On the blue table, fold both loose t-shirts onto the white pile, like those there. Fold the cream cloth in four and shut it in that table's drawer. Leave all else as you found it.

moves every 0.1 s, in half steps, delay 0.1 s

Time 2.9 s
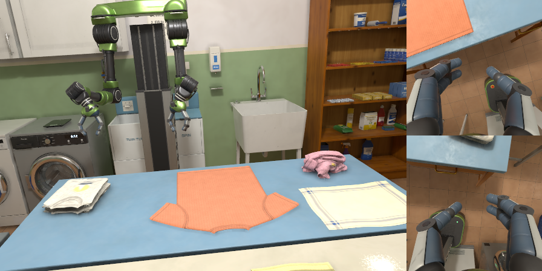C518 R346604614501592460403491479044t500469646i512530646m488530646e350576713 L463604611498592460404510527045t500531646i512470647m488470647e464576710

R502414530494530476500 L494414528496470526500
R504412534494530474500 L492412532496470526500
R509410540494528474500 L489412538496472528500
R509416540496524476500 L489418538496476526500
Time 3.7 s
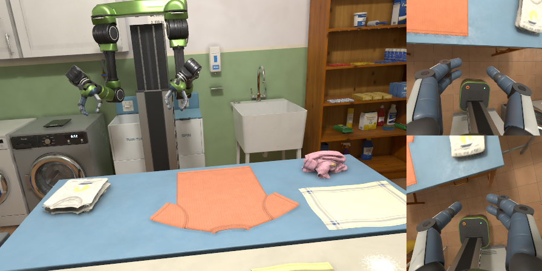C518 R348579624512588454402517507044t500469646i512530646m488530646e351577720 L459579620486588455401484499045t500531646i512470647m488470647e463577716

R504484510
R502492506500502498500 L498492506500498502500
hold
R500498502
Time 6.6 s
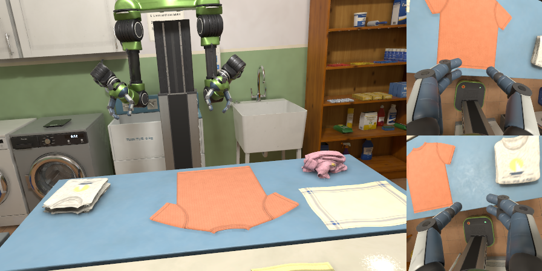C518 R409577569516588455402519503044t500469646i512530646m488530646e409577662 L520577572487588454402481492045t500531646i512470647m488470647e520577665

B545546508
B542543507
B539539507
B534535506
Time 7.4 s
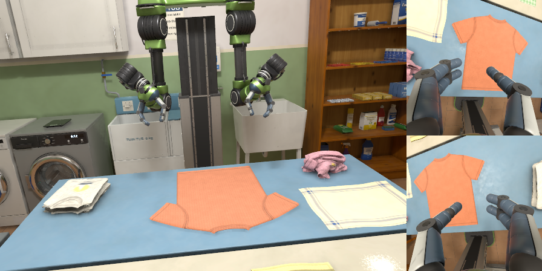C518 R448577537517588455402519499044t500469646i512530646m488530646e441577632 L558577544489588453403481488045t500531646i512470647m488470647e552577639

B507507501
hold
hold
hold
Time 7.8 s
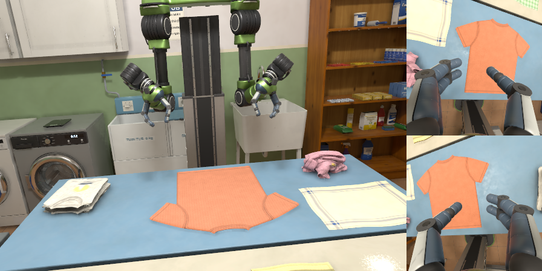C518 R450577534517588455402519499044t500469646i512530646m488530646e443577630 L560577542489588453403481488045t500531646i512470647m488470647e554577638

hold
hold
hold
hold
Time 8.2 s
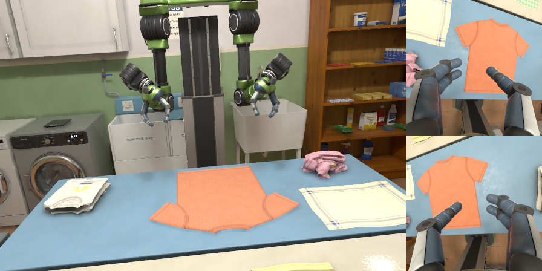C518 R450577535518588455402519499044t500469646i512530646m488530646e443577630 L560577542489588453403482488045t500531646i512470647m488470647e554577637

hold
hold
hold
R500506502e500506498 L500506502e500506498
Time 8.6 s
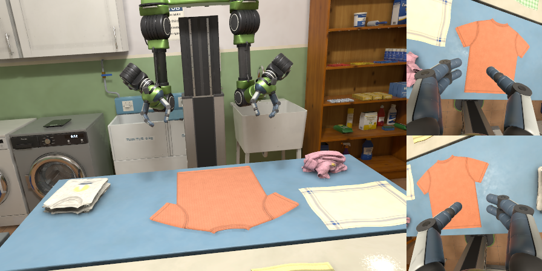C518 R450577535518588455402519499044t500469646i512530646m488530646e443577630 L560577542489588453403481488045t500531646i512470647m488470647e554577638

R500516500e500518498 L500516500e500518498
R500532500e500532498 L500532500e500532498
R500546502e500544500 L500546502e500544500
R500558502e502552504 L500560502e498552504
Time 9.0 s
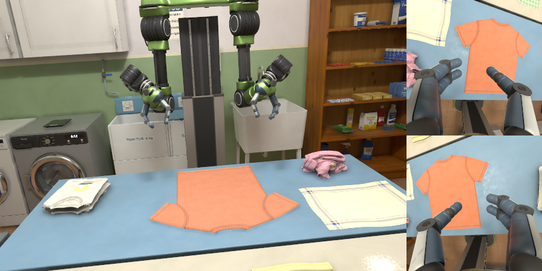C518 R450580534518588455402519499044t500469646i512530646m488530646e443580630 L560580542489588453403481488045t500531646i512470647m488470647e554580638

R500564504e501556506 L500564504e497556506
R500562504e502556504 L500562504e498556504
R500560504e500556502 L500558504e500556502
R500556502e500556500 L500556502e500556500
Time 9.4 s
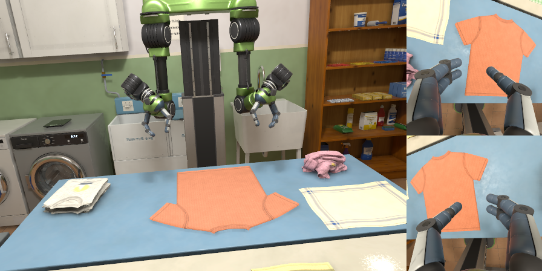C518 R450590535518588455402519499044t500469646i512530646m488530646e443589631 L560590542489588453403481488045t500531646i512470647m488470647e554589638

R500556502e500556500 L500556502e500556498
R500556502e500556500 L500556502e500556498
R500554502e500556498 L500552502e500556498
R500552502e500556498 L500552502e500556498
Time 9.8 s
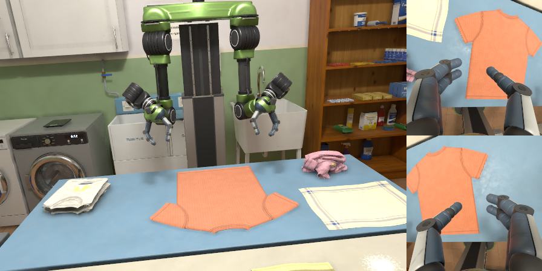C518 R450599534518588455402519499044t500469646i512530646m488530646e443598631 L560599542489588453403481488045t500531646i512470647m488470647e554598639

R500554502e500556498 L500554502e500556498
R500554502e500556498 L500554502e500556498
R500554502e500556498 L500554502e500556498
R500554502e500556498 L500554502e500556498
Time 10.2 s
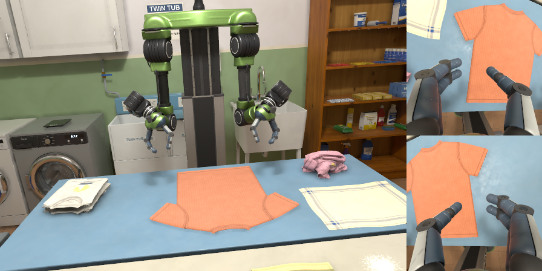C518 R450608534518588455402519499044t500469646i512530646m488530646e443607631 L560608542489588453403481488045t500531646i512470647m488470647e554607638

R500554502e500556498 L500554502e500556498
R500550502e498556496 L500550502e502556496
R500540502e497556492 L500542502e503556492
R500526502e499540492 L500526502e503540492
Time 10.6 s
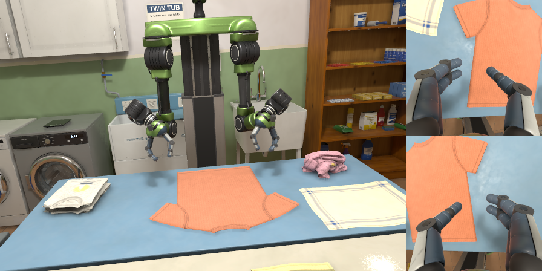C518 R450617534518588455402519499044t500469646i512530646m488530646e443616630 L560617542489588453403481488045t500531646i512470647m488470647e554616638

hold
hold
hold
hold
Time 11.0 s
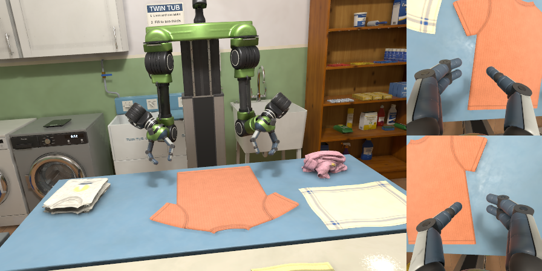C518 R450619535518588455402519499044t500469646i512530646m488530646e443619630 L560619542489588453403481488045t500531646i512470647m488470647e554619637

R500496502 L500496502
R500482502e500482500 L500484502e500482500
R500464502e500464500 L500464502e500464500
R500446502e500448500 L500446502e500448498
R500440502e500444498 L500440502e500444498
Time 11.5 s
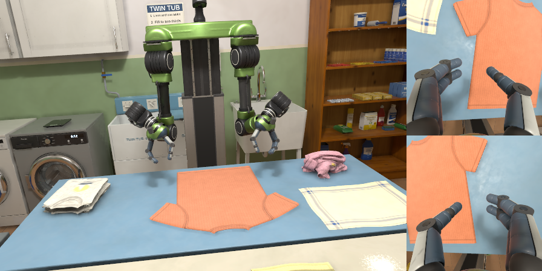C518 R450616534518588455402519499044t500469646i512530646m488530646e443615629 L560616542489588453403481488045t500531646i512470647m488470647e554615637

R500444502e500444500 L500444502e500444500
R500458502e500452502 L500458502e500452502
hold
hold
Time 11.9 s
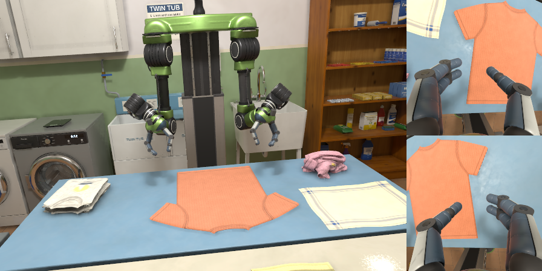C518 R450607534518588455402519499044t500469646i512530646m488530646e443607630 L560607542489588453403481488045t500531646i512470647m488470647e554607637

hold
hold
R513498509502500502500t500503500i500498500m500498500 L503498492502500498500t500497500i500503500m500503500
R530500519504498502500t500505500i500495500m500495500 L506500478504500498500t500495500i500505500m500505500
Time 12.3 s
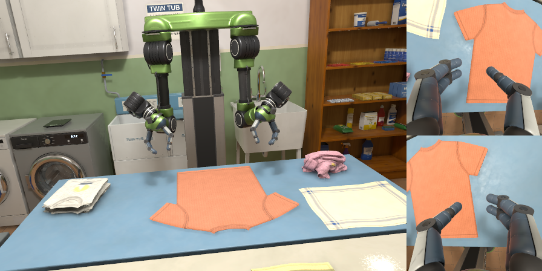C518 R450607535517588455402519499044t500469646i512530646m488530646e443607630 L560607542489588453402482488044t500531646i512470647m488470647e554607637

R553504533508498505500t500505500 L510502461508500497500t500495500i500505500m500505500
R570506542511496507500t500504500i500496500m500496500 L513506449512500495500t500497499i500502499m500502499
R582510548513496509500t500507498i500496499m500496499 L513510441514500495500t500490497i500508498m500508498
R586512548513496509500t500501500i500499500m500499500 L513512439516498495500t500496499i500503499m500503499
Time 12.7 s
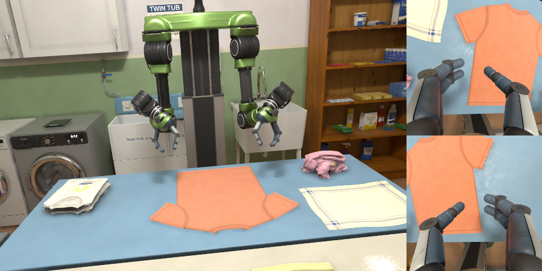C518 R460608540515591460401515498033t500475645i512525646m488525646e444606634 L562608534491591459402485487033t500525645i512475646m488475646e558606628

R586514548513496509500t500506498i500496499m500496499 L513514439514498495500t500492498i500507499m500507499
R586516548513496509500t500498501i500500501m500500501 L511514441515498493500t500504502i500498501m500498501
R588518548515494507500 L511516443515500493500
R588520548515494507500 L511518443515500493500
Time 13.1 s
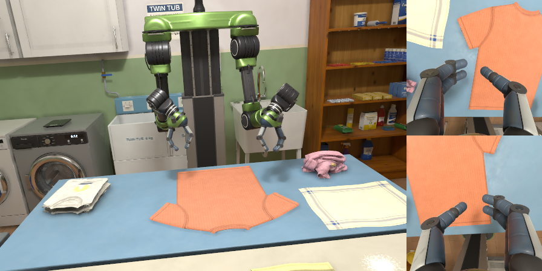C518 R474611548510594468401510497030t500476645i512523647m488523647e443606637 L564611525494594467402489485028t500523645i512478646m488478646e561604617

R588520546515494507500 L511520445517500493500
R588522544515496509500 L511522447517500493500t500501500
R591524542515496509500 L510522451517498493500
R591524542515496509500 L508522453515498493500
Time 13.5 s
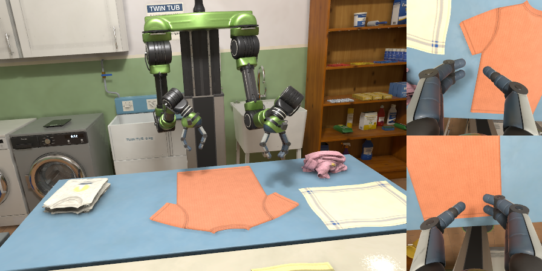C518 R488614555506597476400505495032t500475646i512524647m488524647e442606636 L566615516498597476402494484032t500525646i512476646m488476646e563600606

R589526540513496507500 L508524457515498493500
R589526538513496507500 L508526459514500495500
R589528538514496505500 L508528461512498497500
R589530538512498503500 L506528460512496499500
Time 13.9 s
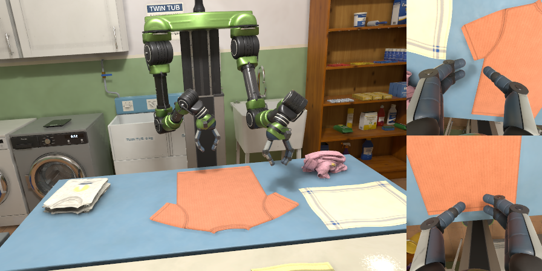C518 R503619561501599484400500493032t500475646i512524647m488524647e443607631 L567619509501599484402498483032t500525646i512476646m488476646e564597598

R589532536510498501500 L505532464510494499500
R587534534510500499500 L505534466508494501500
R587536532508500499500 L505536468508494501500
R586540532510500499500 L507538470508494501500
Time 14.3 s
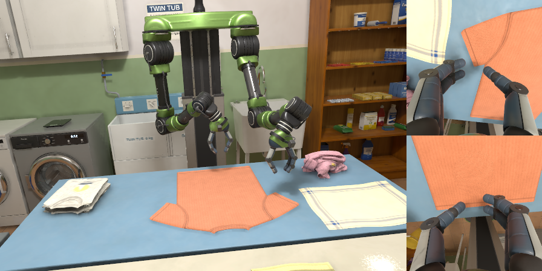C518 R517624566500599490400499493032t500475646i512524647m488524647e446606628 L568625503501600490402499479032t500525646i512476646m488476646e565594593

R586542532508500499500 L505540470508494501500
R586544530508500499500 L504544472508494501500
R584546528508500499500 L504544474508494501500
R582546525508500499500 L504546478508494501500
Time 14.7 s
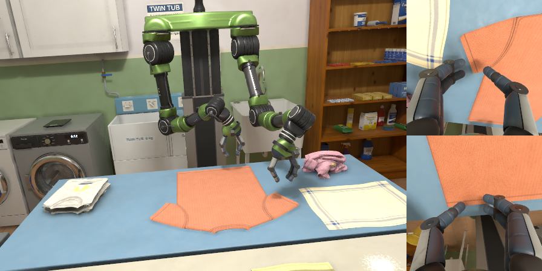C518 R531632571500600495400499493032t500475646i512524647m488524647e451606625 L570632498500600495403499476032t500525646i512476646m488476646e566591588

R572542523508500499500 L502540482506494501500
R561536519506500499500 L501536486506496501500
R547528516506500499500 L499526490
R533520511 L499518492502498500500
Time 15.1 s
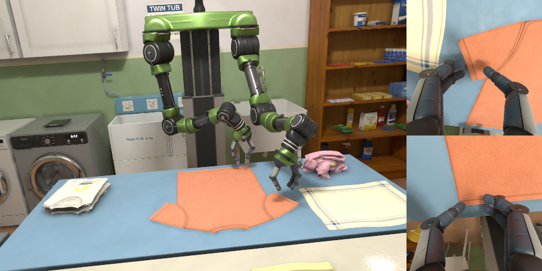C518 R542638574500600499400500493032t500475646i512524647m488524647e456605622 L570638495500600499404500474032t500525646i512476646m488476646e567588584

R519512508 L498510498
L498504500
hold
hold
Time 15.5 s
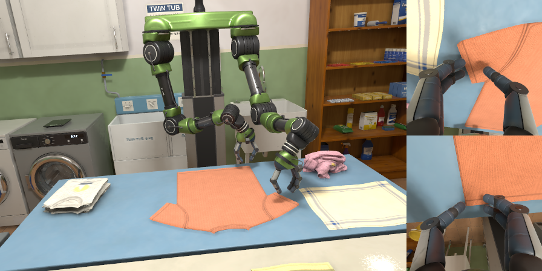C518 R544640574500600500400500493032t500475646i512524647m488524647e458605621 L570640495500600500404500473032t500525646i512476646m488476646e567588584

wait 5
R498502502 L498502502500496500500
R498508502 L498506500500494500500
R496514500 L498514498500490500500
R496520500 L498518498500488498500
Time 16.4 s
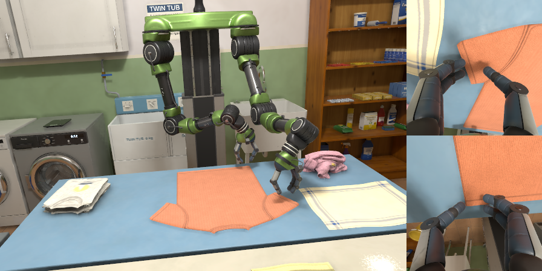C518 R544641574500600500400500493032t500475646i512524647m488524647e457605621 L570641494500600500404500470032t500525646i512476646m488476646e567588584

R496522500500498500500 L498522496500484498500
R496524500 L500522496500484500500
R496522500 L500522496500484500500
R496518500 L500518498500488500500
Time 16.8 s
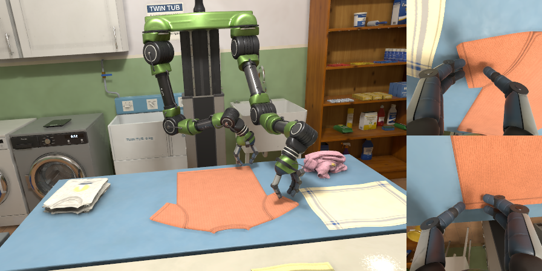C518 R544645574500600500400500492032t500475646i512524647m488524647e457605622 L570645493500600500407500462032t500525646i512476646m488476646e567588584

R496514500 L500514500500490500500
R496510502 L498508500
L498504502500496500500
R498502502
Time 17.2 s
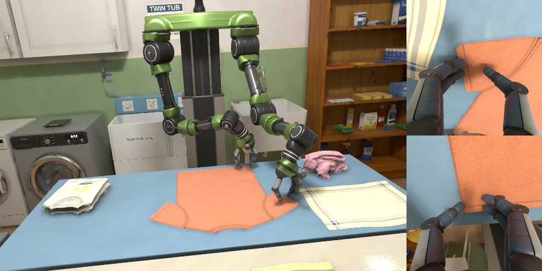C518 R544647574500600500400500492032t500475646i512524647m488524647e456605622 L571647493500600500409500458032t500525646i512476646m488476646e566588584

L498500502
hold
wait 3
R498502502 L500500502
R498506502 L500502502
